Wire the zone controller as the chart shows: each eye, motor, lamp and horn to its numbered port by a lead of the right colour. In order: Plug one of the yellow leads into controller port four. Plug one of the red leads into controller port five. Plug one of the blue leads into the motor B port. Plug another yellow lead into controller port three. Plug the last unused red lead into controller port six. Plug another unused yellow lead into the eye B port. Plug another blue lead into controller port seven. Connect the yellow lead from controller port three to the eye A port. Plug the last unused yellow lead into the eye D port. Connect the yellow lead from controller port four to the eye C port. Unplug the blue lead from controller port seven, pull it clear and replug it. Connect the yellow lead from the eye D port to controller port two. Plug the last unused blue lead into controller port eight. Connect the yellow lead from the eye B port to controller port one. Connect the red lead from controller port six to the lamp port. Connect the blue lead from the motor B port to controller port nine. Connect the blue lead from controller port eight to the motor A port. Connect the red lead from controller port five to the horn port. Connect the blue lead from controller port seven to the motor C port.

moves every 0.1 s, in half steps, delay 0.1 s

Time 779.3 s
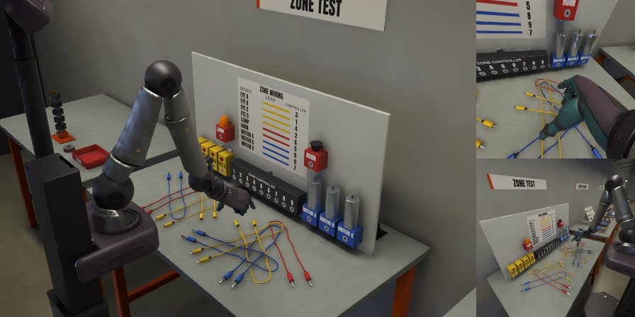C526 R496731618496588547600500508072t515488623i515606624m506544575r490540566l479539560e450602575

hold
hold
R515522516t500509502i500491502
R535544533t500512502i500489502
R555568552t500513501i500487500
R566580561t500509498i500489494
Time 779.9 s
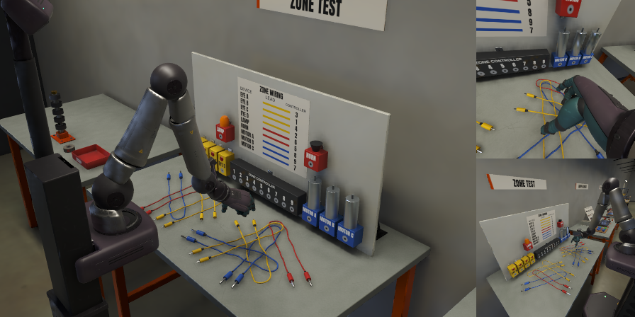C526 R500736623496588547600500508054t515500625i515593626m506544575r490540566l479539560e457608580

R566584564501498499500t500509492i500489488
R560584559t500511485i501489484
R546580544t501510484i501490488
R533572529t501511489i501490494
R518550516t501511496i501491499
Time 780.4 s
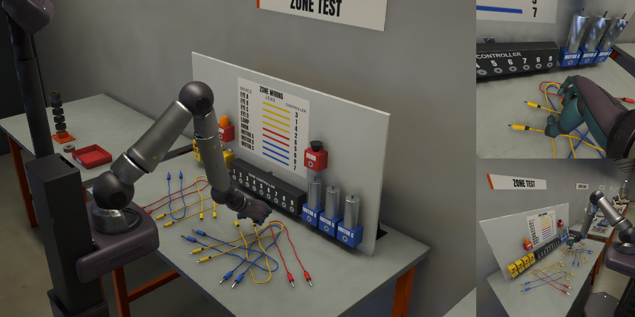C526 R512754634496588547600500509027t516517608i517574608m506544575r490540566l479539560e472624590

R507526507t501511499i501495500
Rt501508500i501495500
Rt499498499i500497499m500500499
Rt500503497i501491496m500500497r500500498l500500498
Rt500500499i500499500m500499500r499500500l501500500
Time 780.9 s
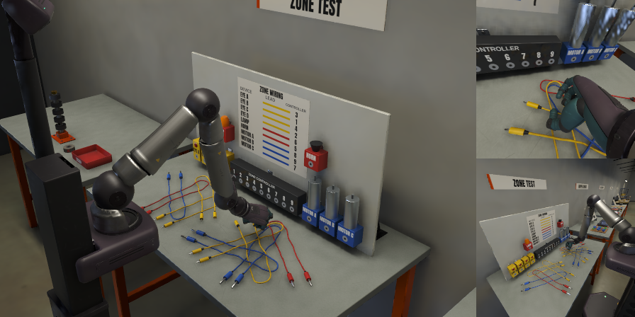C526 R513757635496588547600500509014t517526606i518565606m506544573r490540566l479539559e474628592

Rt501502501m500500501r500500501
R498502509t500503500i500497500m500500501r500501500l501500500
R495512536t500501500i500499500m500500501r500501500l500500501
R492522560i500501500r499500500l499500500
R491534570499498501500t500499501i499503501r500499500
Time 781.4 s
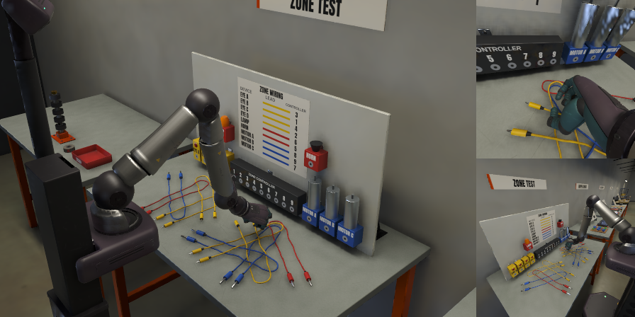C526 R513759640496588547600500509010t517529606i518564607m506543574r490541566l479539560e473630596

R491540561
R492542542l501500500
R496536523
hold
R500510500
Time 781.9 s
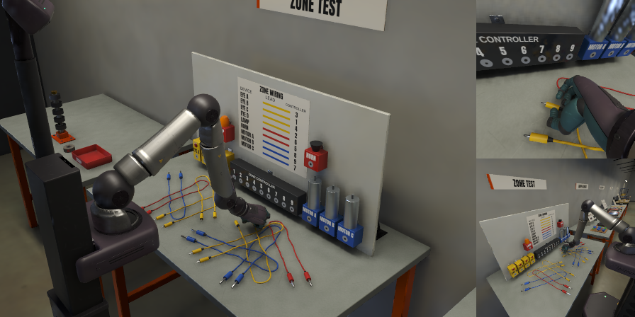C526 R512767649495588546600501510011t517528607i517565608m506543574r490540566l479539560e473637604

hold
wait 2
R499500499
R499502499
R499504499
R500506500
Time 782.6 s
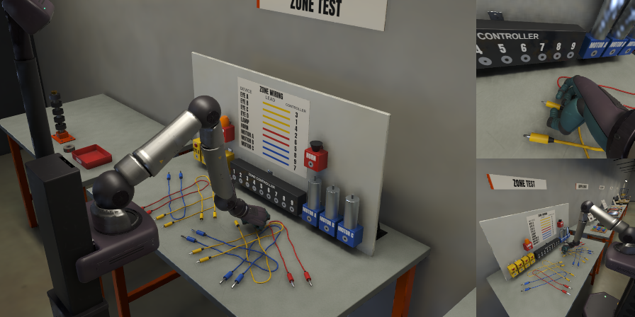C526 R512767649495588547600500510011t517528607i517565608m506543574r490540566l479539560e474638604

R501506499
R500506497
R500506497
R499506499
R500506500
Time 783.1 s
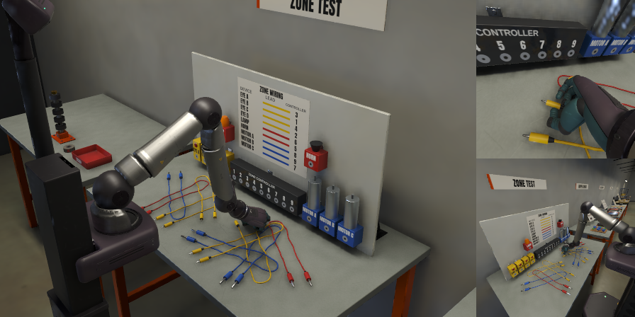C526 R512769649495588546600500510011t517528607i517565608m506543574r490540566l479539560e474639604

R499506499
R500506497
R500506497
R500506497
Rr500501500
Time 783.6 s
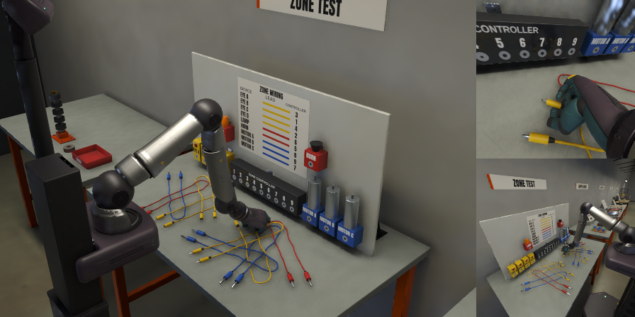C526 R512770649495588547600500510011t517528606i517565608m506543574r490540566l479539560e475640605

hold
R499498499
Rr500500501
hold
hold
hold
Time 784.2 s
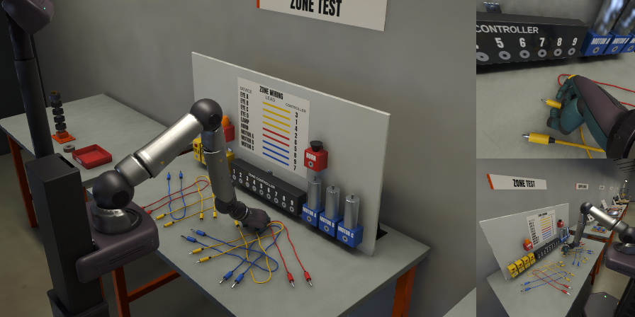C526 R512770649495588546600500510011t517528606i517566608m506543574r490540566l479539560e475640605

hold
R499500499501502499500t500505500i500495500
hold
R499502499i500495500
Rt500502500i501495500
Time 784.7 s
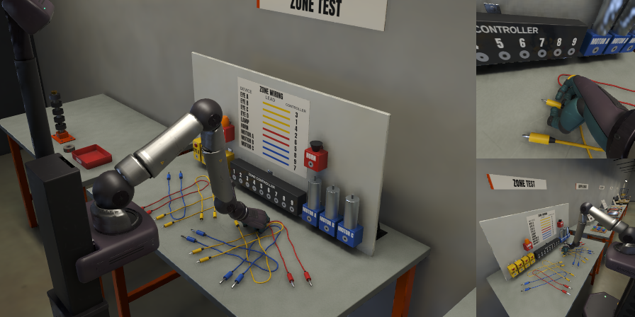C526 R512770649496588547600500509005t517532607i518562608m506543574r490540566l479539560e475640605

Ri501495500
R500502497t500502500i501495500
Rt500501499i500497499r500500499
R499504499t500506497i501494496m500500497r500500497l500500498
Rt501510495i502490494
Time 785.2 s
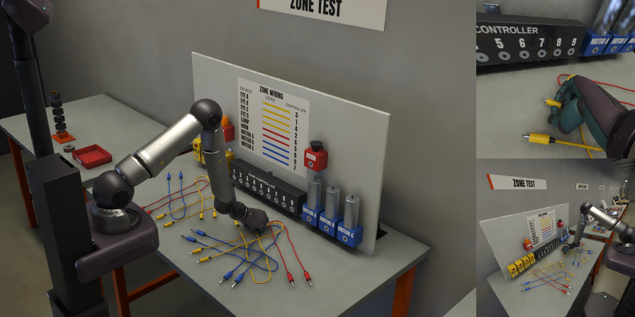C526 R512770649496588547600500509002t518533606i519557608m506543574r490540566l479539559e475641605

Rt501510495m500500497r500500497l501500497
Rm500500497r500500497
Rt501510496i501490495m500500497r500500497l501501497
Rm500500497r500500497
Rm500500497r500500497l500500498
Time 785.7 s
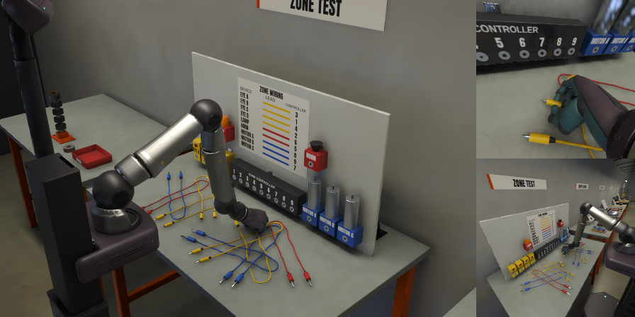C526 R512770649496588547600500509000t518534606i520556608m506543569r490540561l479540555e475641605

Rt501511495i501489494m500500497l500500498
R499488499t502517491i503484490m500500497r500501498l500500498
R499466499t502522487i504480486m500501498r500501498l500501498
R496440507500514500500m500501498
R493418517501530499500t502518490i504483489m500501498r499501498l500501499
